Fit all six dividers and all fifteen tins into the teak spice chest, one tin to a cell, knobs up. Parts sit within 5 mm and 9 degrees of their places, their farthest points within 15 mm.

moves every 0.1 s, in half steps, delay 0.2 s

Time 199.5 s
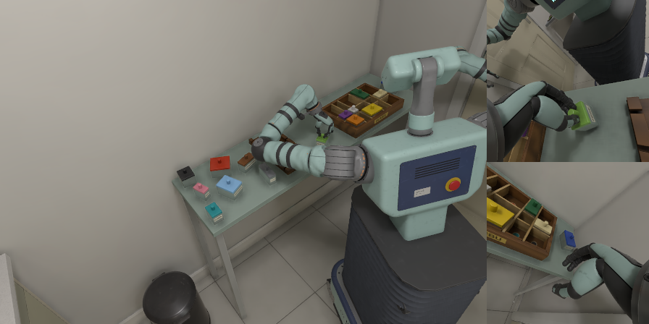C543 R672709567500600500479500598036t512515604i520563605m505563605e735687502 L557728528489599503404488525007t513472604i519452605m505452605e495702482

L511434507500494500500
L522418519500488500500
L540424533498480498500
L556440548499472496500
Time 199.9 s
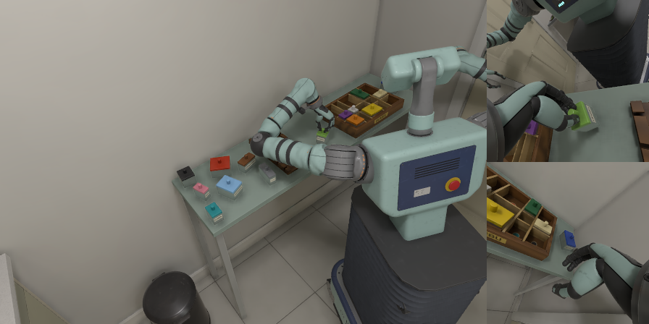C543 R672709567500600500479500598036t512515604i520563605m505563605e735687502 L559716529488599503403488521007t513472604i519452605m505452605e496693487

L565462557501466496500
L567478559502464496500
L567488561502464496500e559502546
L569492561502464496500t500490497
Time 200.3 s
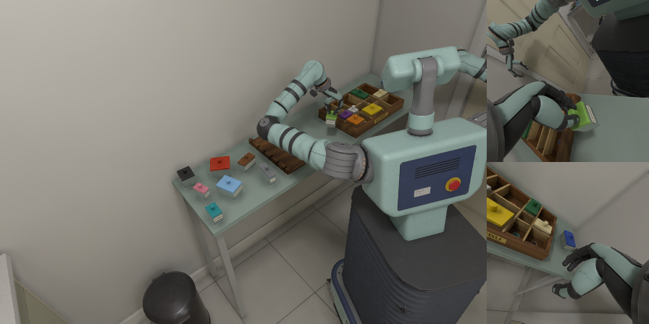C543 R672710567500600500479500598036t512515604i520563605m505563605e735687502 L572706541490600499400490499007t513472604i519452605m505452605e506687498

L569494559502464496500
L569494559502464496500
L569494561504464497500
L567494561504464497500
